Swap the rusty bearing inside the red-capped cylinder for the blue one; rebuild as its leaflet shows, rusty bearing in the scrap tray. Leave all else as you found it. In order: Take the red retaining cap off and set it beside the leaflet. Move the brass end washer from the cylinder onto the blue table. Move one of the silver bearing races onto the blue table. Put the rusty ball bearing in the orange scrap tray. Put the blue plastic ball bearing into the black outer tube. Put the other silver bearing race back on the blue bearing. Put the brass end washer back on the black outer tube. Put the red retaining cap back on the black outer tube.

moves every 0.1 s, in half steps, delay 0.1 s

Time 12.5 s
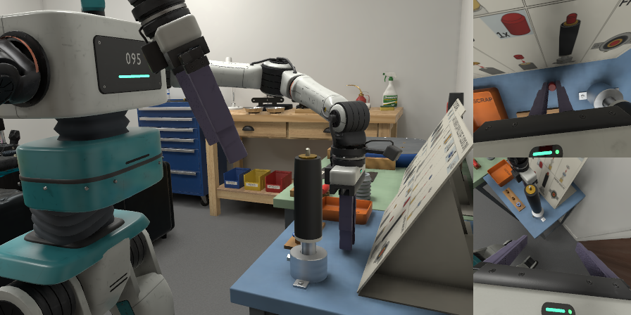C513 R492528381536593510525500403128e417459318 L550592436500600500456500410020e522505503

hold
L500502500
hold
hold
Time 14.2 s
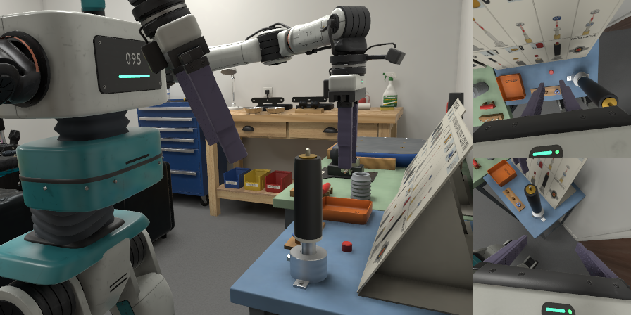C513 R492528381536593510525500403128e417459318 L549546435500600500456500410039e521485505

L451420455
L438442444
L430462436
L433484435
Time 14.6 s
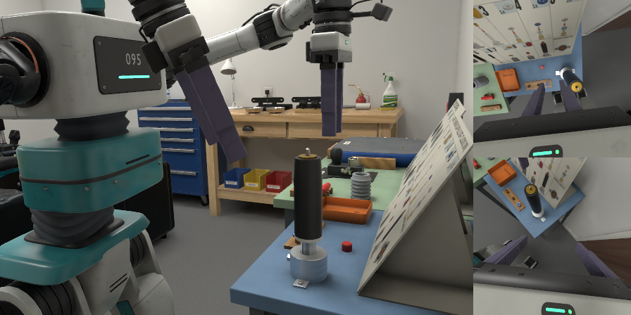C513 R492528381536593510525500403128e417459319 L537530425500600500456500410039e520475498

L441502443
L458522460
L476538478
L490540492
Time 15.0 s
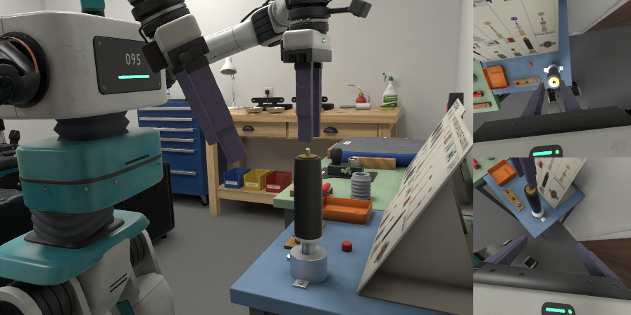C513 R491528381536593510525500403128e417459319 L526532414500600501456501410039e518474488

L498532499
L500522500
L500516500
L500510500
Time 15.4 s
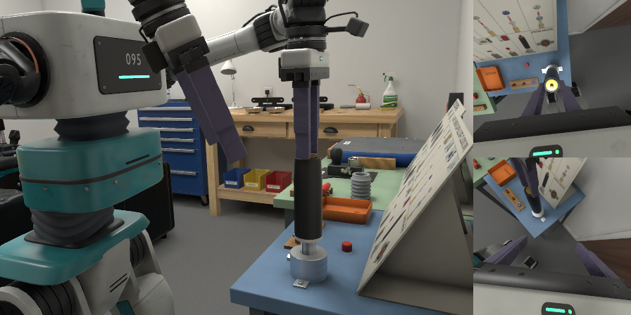C513 R492528381536593510525500403128e417459319 L525538413500600500456500410039e519477487

hold
hold
L502504501500502500461
hold
hold
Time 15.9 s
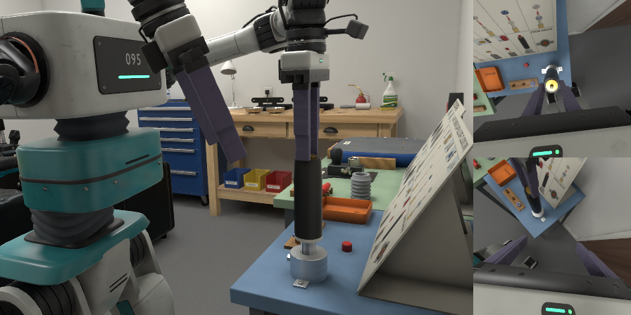C513 R491528381536593510525500403128e417459318 L525539413500600500455500410039e519478488

hold
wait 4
L500486500
L500468500
L501454498e491470496
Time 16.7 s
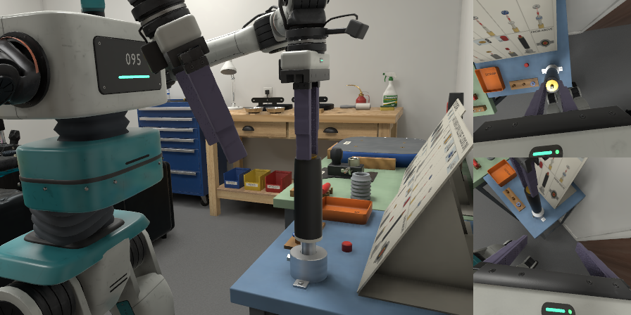C513 R492528381536593510525500403128e417459319 L526538413500600500455500410031e519477488

L502452501
L506456511
L513466522
L528488543
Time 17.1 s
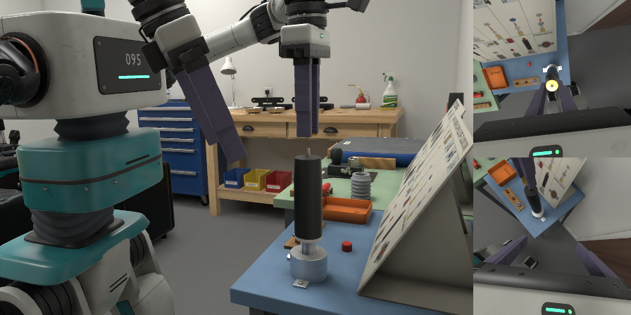C513 R491528381536593510525500403128e417459319 L526528414500600500455500411031e518472488

L540512563
L547528576
R501502503501500498493 L550534580
R509514514 L550540580
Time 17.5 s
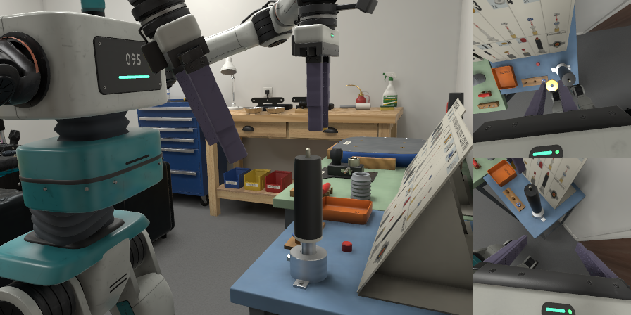C513 R492528381536593510525500403128e417459318 L534529427500600500455500411031e519474499

R518528531500502496479 L548548575
R531542548500504494500 L544562569
R538554562501504492486e577476539 L537574559
R540560567502504490500e589478552 L529584546
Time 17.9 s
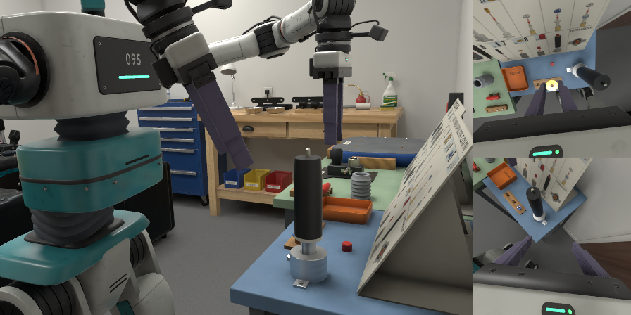C513 R495533387539592509524500403107e425457322 L545540443500600500455500411031e520481513

R541562570502504488485e595490559 L523592535
R547562568504504489500e596506561 L515596523
R554560564504504491496 L508600512
R561554554503504493500 L503602503
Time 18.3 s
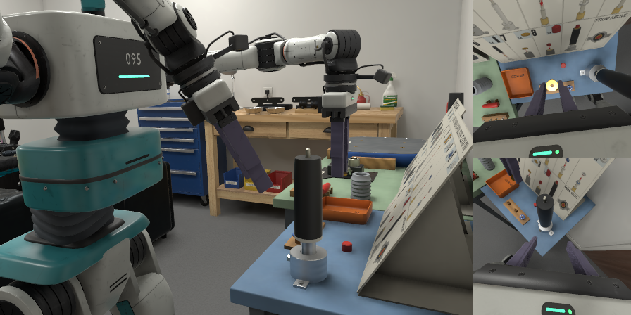C513 R505547402546588509520499402078e446454334 L550560451500600500455500411031e519490520

R564546540502502494500 L502600501e500536496
R566538528 L500596500
R566534519 L500588500
R553524512 L500568500
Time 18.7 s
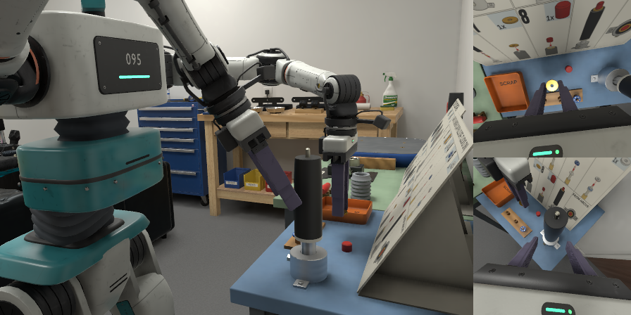C513 R518558412549587509519500402074e461461345 L550582452500600500455500411031e520499519

R538514506 L500546500
R531508503 L500528500
R527508502 L498518499
R516504502 L500510500
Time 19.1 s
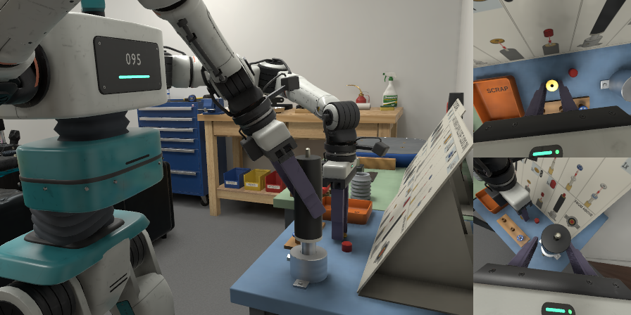C513 R528562414549587509519500402074e466466349 L550593452500600500455500410031e520505517

hold
hold
hold
R501500498500500500460 L500502500500500500510
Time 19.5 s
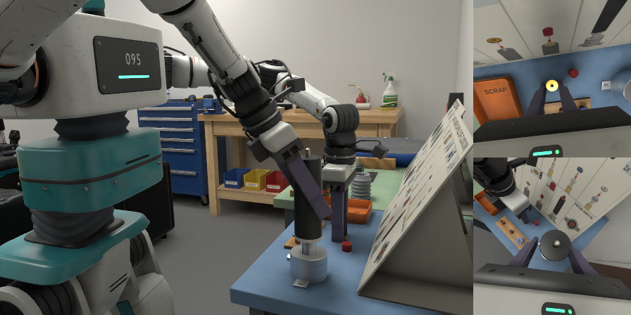C513 R530562414549587509519500402074e467467350 L550594452500600500455500411031e520505517

R501500498500500500460
R500500500500500500460
hold
R500500500500500500460
R500500500500500500490
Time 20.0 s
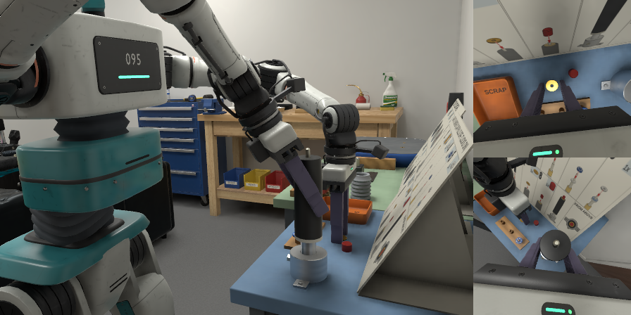C513 R530562414549587509519500402049e467467350 L550594452500600500455500411041e520505517

R500500500500500500490
R500500500500500500490
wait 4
R500482500
R500462500e487472501
R502442501
R502430501
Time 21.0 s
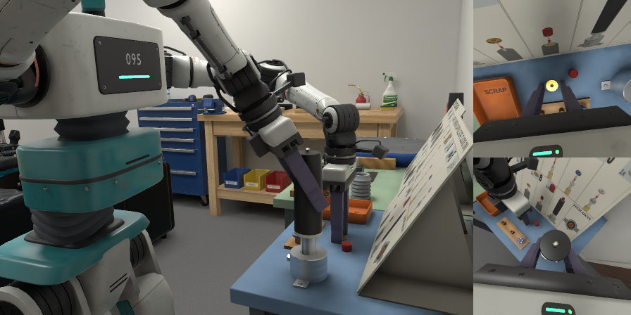C513 R530559414549587509519500402049e466464349 L550594452500600500455500411041e520505517

R500416500
R500408500 L499498502
R500404500 L499478502
R500406500 L500452500
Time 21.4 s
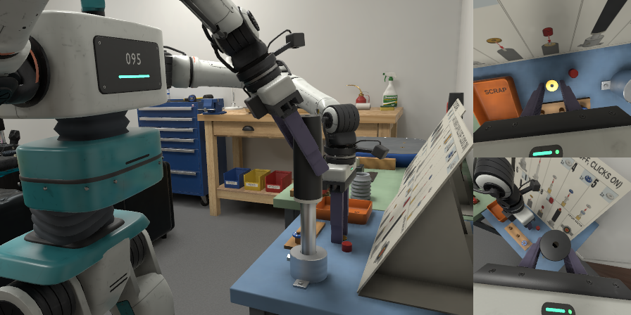C513 R530541414549587509519500402049e460456348 L550594452500600500455500411041e520505517

R500406500e472468500 L501422498
R499408497e473470502 L500402500500498500497
R494424489e471478491 L500394500
R484446475 L498392499
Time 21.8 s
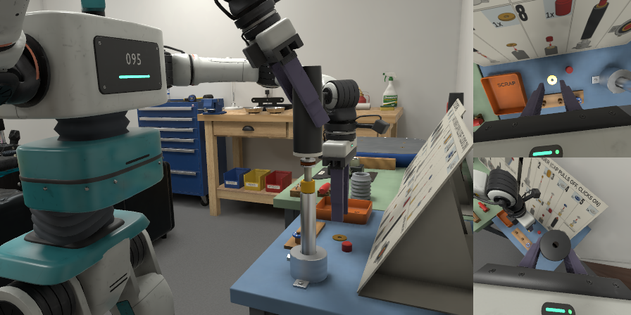C513 R530521414549587509519500402049e454449347 L550579452501600500456500410041e520498520

R469470447 L496392494
R454488424 L492394486
R446498412 L483398472
R443502409e422522429 L473404459e501450464
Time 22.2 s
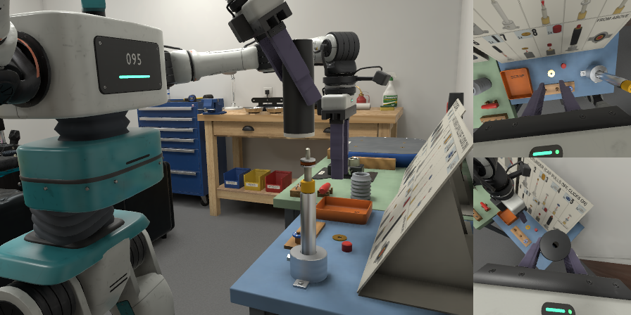C513 R523513403550586510519500402049e444449337 L549555451501600499456500410038e519488520

R445504410e420528436 L463418445
R449502416e423534444 L456432431502500501497
R461502435 L450450420502500501497
R474500458 L447464415
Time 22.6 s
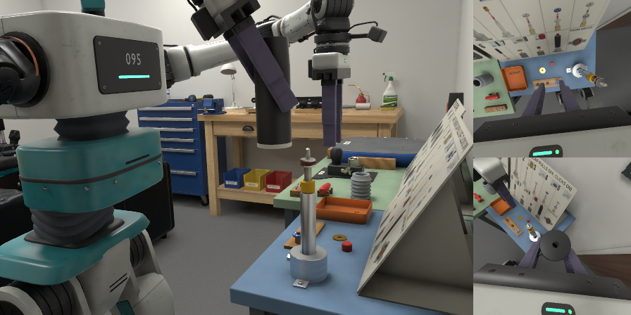C513 R511514384550586510519500402049e426456322 L542537439500600500456500410038e520479510

R486500480 L447474415
L448480418
R500498500 L459492435
L471506454
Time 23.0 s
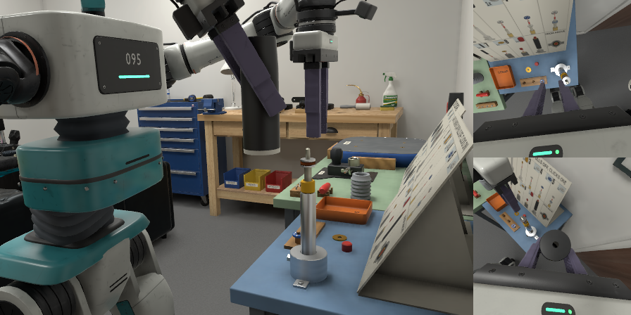C513 R508514378549587509519500402049e421459319 L530530420500600501456501410035e519474493

L483524472
L491538486
L498540495
L500532500e503508503
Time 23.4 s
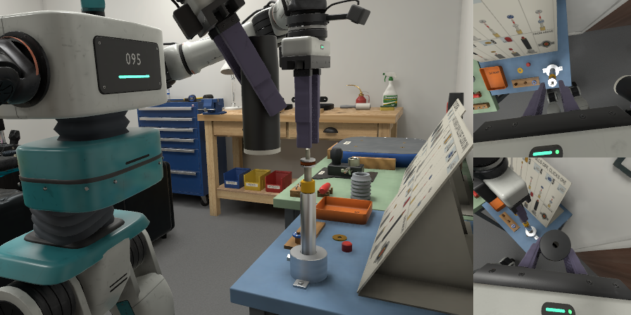C513 R508514378549587509519500402049e421459319 L526534413500600501456501410035e519476487

L500522500
L500512500
hold
hold
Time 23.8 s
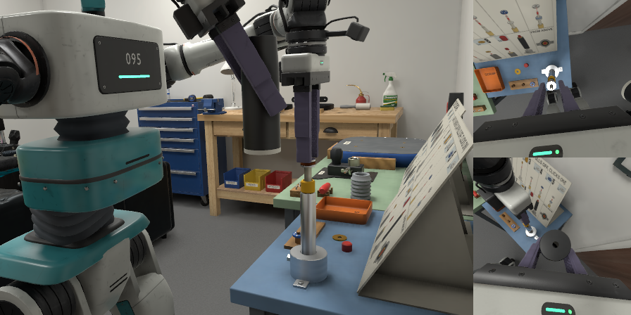C513 R508514378549587509519500402049e421459319 L526540413500600501456501410035e519477487

hold
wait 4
L499500502
hold
hold
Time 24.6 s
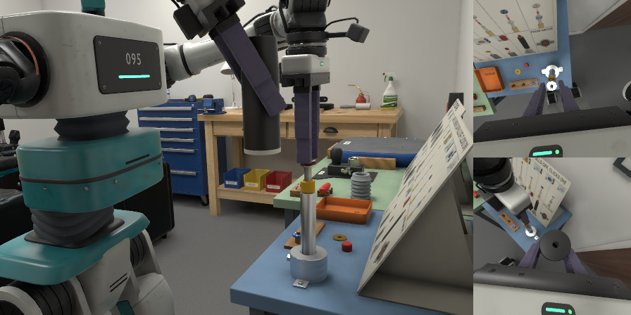C513 R508514378549587509519500402049e421459319 L526540413500600501456501410035e519478487

hold
L500500500500500500465
hold
hold
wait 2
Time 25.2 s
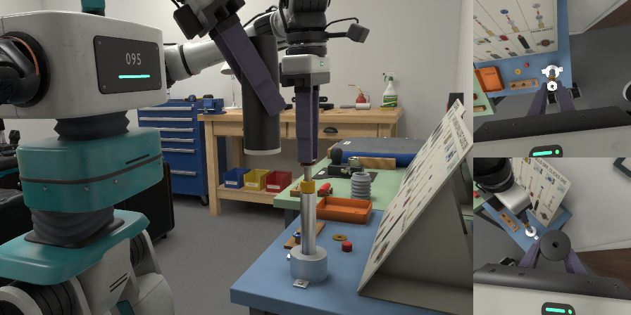C513 R508514378549587509519500402049e421459319 L526540413500600501456501410025e519478487

hold
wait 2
L500486500
L500474500
L500470500
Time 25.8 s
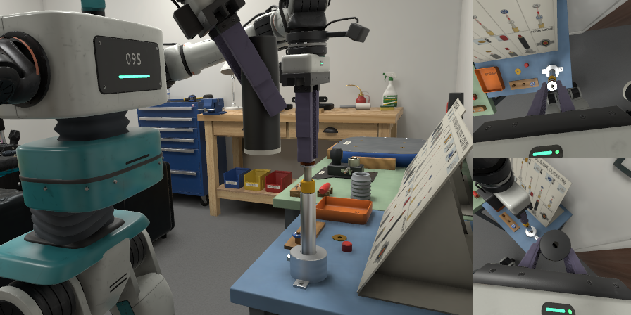C513 R508514378549587509519500402049e421459319 L526539413500600501456501410025e519477487

L498474499
L498484499
L500494500
hold
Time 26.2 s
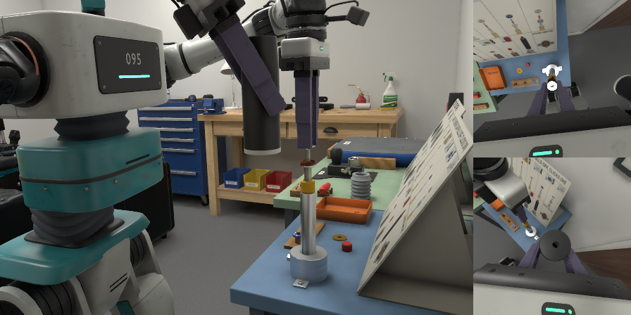C513 R508514378549587509519500402049e421459319 L526534413500600500456500410025e518475487

hold
L505484510
L512472524
L523480545
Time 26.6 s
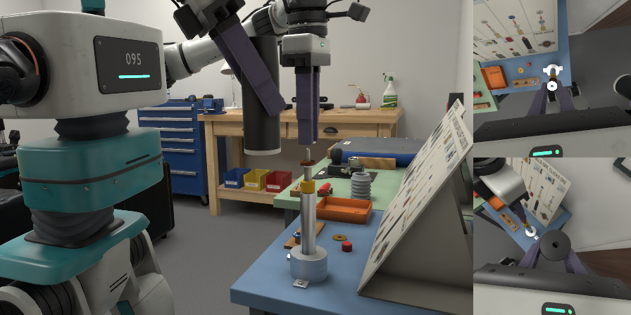C513 R508514378549587509519500402049e421459319 L527531414500600500456500410025e518474488

L531498564
L537520575
L539540577
L534562571
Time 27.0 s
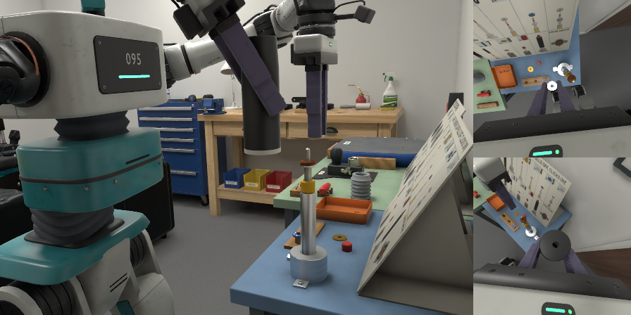C513 R508514378549587509519500402049e421459319 L534533429500600500456500410025e520475500

L529578558
L520590542e501536541
L513596528
L508600514
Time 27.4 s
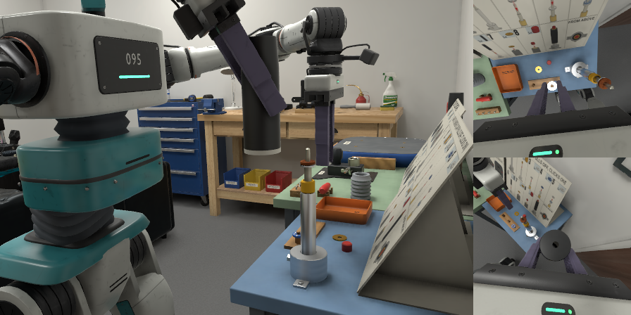C513 R508514378549587509519500402049e421459319 L539551440500600501456500410025e520484512

L504602506
L501602503
L499602502
L500598500
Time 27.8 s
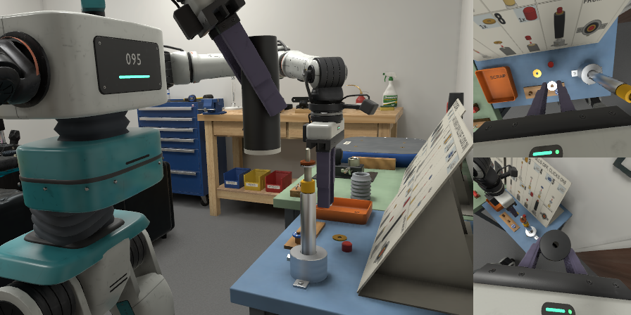C513 R508514378549587509519500402049e421459319 L540573442500600501456501410025e521494513

L500590500
L498568499
L500548500
L501530498
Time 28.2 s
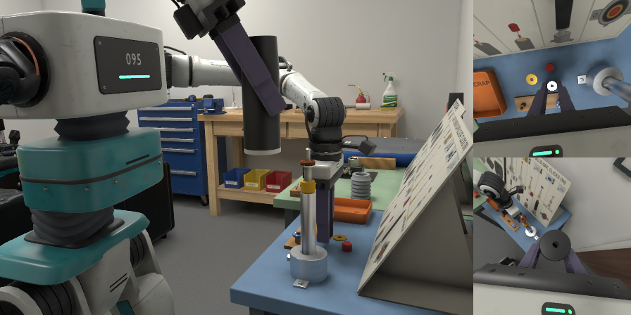C513 R508514378549587509519500402049e421459319 L540591442500600501456501410025e521503511

L500518500498502499511
L500508500
L499502502500500500500
hold
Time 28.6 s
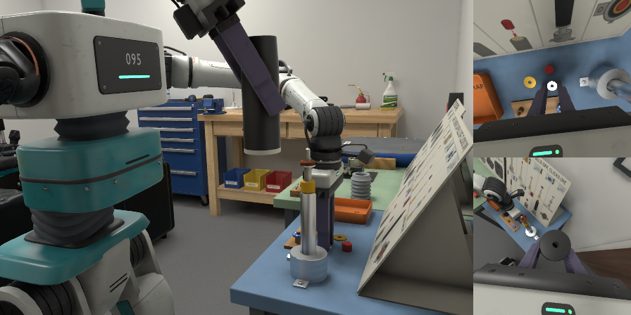C513 R508514378549587509519500402049e421459319 L540594441500600500455500411025e521506511

hold
hold
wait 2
L500478500
L500450500
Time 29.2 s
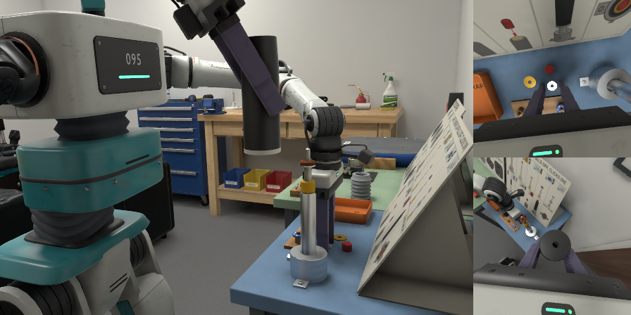C513 R508514378549587509519500402049e421459319 L540594442500600500456500410036e521506511

L501420498e502458505
L500402500e502448507
L500394500e499448508
L500394500e497450507
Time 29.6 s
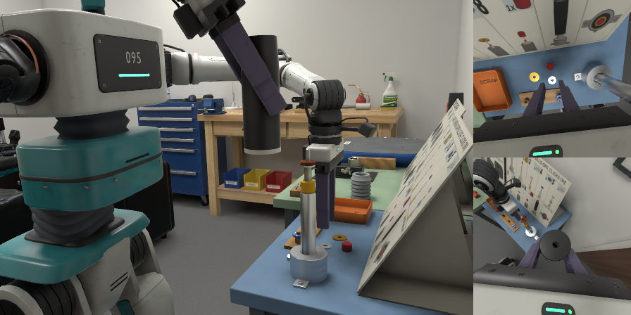C513 R508514378549587509519500402049e421459319 L540578441501600500455500410036e521497513

L498392499
L497390497
L497392492
L492396482
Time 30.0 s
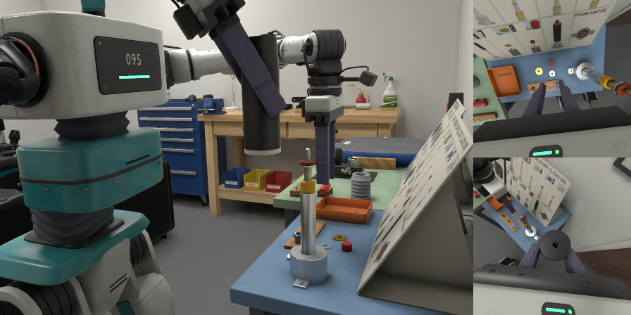C513 R508514378549587509519500402049e421459319 L540555441501600500456500410036e520487514

L481406465
L472418446
L464438428
L459460418e493466418
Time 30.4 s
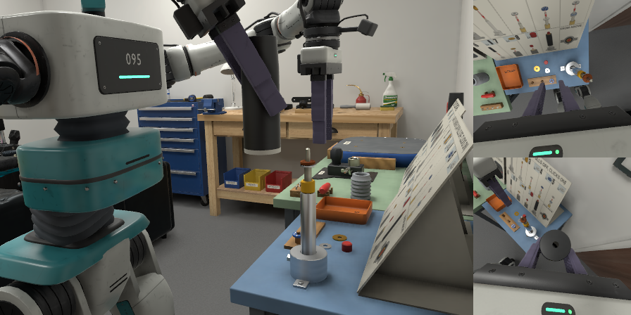C513 R508514378549587509519500402049e421459319 L536534434500600500455500410036e520477506

L458484419
L465504430
L476528452
L487542473
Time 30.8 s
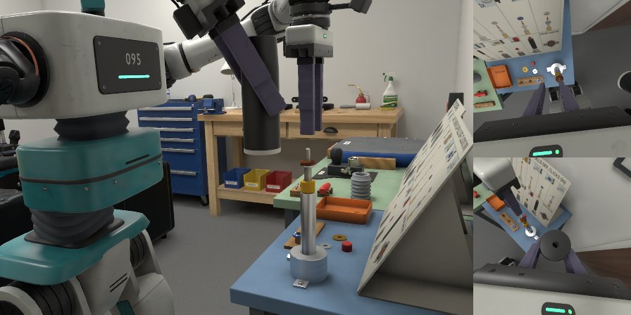C513 R508514378549587509519500402049e421459319 L527529417500600501455501410036e518473490

L495546490
L499542497
L500530500
L500520500
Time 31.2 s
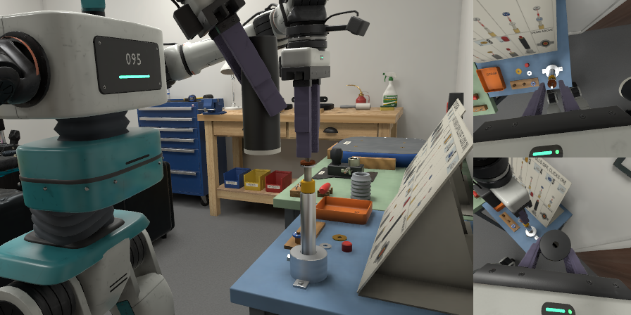C513 R508514378549587509519500402049e421459319 L526538413500600500455500410036e519477487

L499512502
hold
hold
L500498500500500500464
